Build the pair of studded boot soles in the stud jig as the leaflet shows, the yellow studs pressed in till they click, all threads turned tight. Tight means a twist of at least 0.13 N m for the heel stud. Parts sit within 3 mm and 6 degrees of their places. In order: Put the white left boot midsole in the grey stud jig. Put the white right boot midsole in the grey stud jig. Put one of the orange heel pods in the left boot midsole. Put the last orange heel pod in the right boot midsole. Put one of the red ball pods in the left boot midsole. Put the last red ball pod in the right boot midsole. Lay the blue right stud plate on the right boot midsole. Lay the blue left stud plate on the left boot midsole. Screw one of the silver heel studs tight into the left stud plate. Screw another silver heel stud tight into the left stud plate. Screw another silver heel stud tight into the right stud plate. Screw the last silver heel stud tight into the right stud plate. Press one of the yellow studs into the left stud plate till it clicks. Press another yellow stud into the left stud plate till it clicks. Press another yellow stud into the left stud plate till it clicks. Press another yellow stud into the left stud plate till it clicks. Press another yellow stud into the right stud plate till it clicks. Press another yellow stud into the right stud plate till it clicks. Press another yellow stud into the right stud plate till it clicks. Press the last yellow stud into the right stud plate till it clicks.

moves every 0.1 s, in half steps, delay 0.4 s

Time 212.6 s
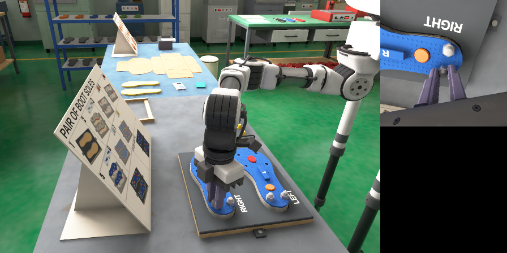C529 R516619371500600500548500412016e543568456

R500502500500624500500
R500502500501624502500e500504504
R500502500501624502500
R500502500500624500500
R500502500500624500500
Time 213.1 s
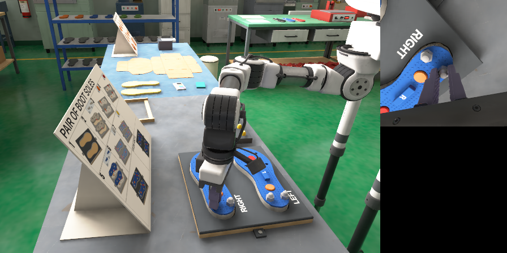C529 R516619371501600500445501417016e543567456

R500502500501624502500
R500502500501624502500
R500502500500624500500
R500502500500624500500
R500502500500624500500
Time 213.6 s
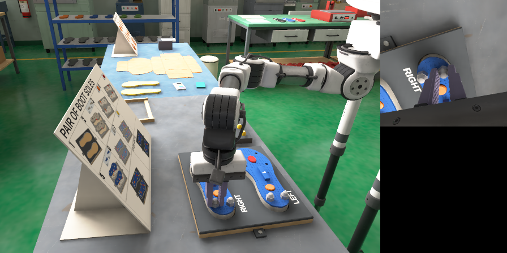C529 R516619371500600500401500511016e543566457

R500502500500624500500
R500502500500624500500
R500502500500624500500
R500502500500624500500
R500502500502624499500
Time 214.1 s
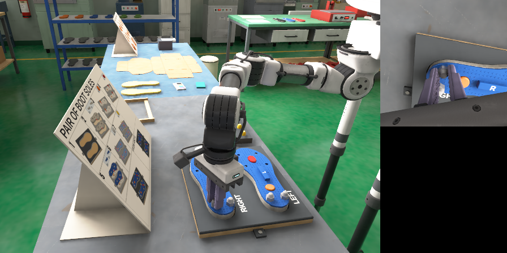C529 R516619371500600499463501593016e543564457

R500502500502624499500
R500502500500624500500
R500502500500624500500
R500502500500616500510e501496497
R500502500500576500509
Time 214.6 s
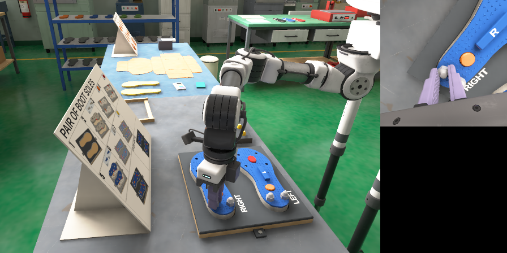C529 R516619371500600500565500576016e544561457

R500502500500532500500
hold
R499500498500492500500
R499498498500450500500
R500500500500406500500
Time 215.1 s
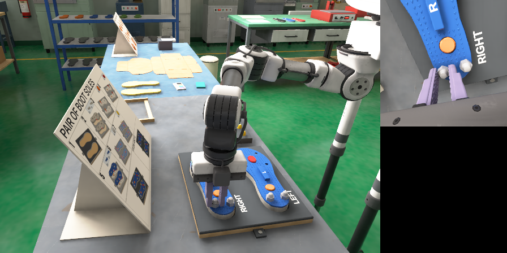C529 R516619371500600500600500508026e544560457

R500500500500382500500
R500500500500376500500
R500500500500376500500
R500500500500376500500
R498500501500376500500
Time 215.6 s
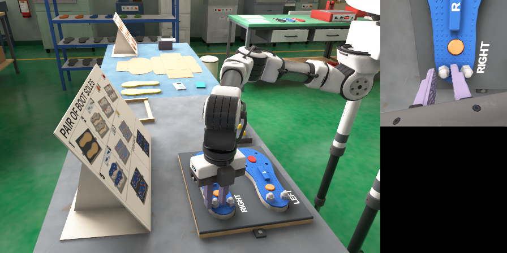C529 R516619371500600500582500558025e544561457

R500500500500376500500
R500500500500376500500
R500500500500376500500
R500500500500376500500
R500500500500376500500
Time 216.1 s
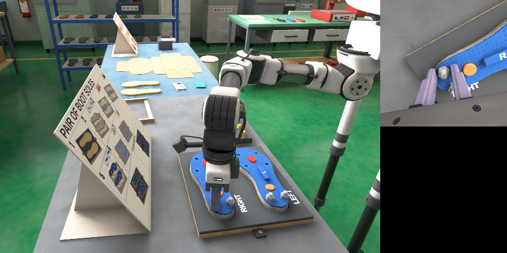C529 R515619371500600500487500599025e543563457

R500500500500376500500
R500500500500376500500
R500500500500376500500
R500502500500376500500
R500502500500376500500
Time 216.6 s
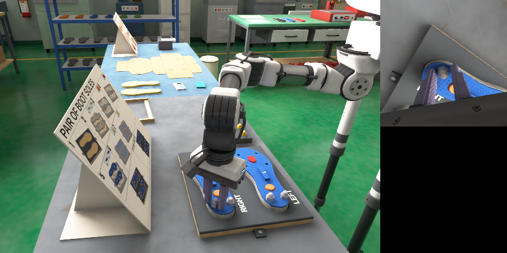C529 R515619371500600500406500534025e543565457

R500500500500376500500
R500498500500376500500
R500500500500376500500
R500500500500376500500
R500500500500376500500
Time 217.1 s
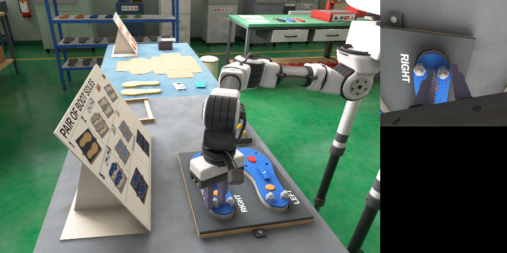C529 R515619371500600500434500425025e543567457

R500500500500376500500
R500500500500384500475
R500500500502424499500
hold
R500502500500494500500
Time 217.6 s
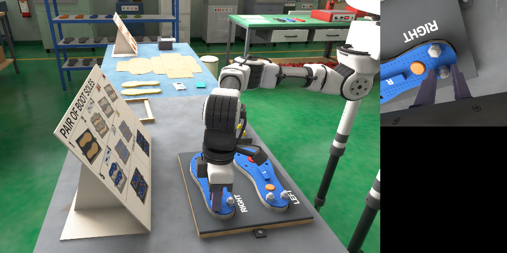C529 R515619371500600500526500404025e543568457

hold
hold
hold
hold
R501500502500550500500e499504498
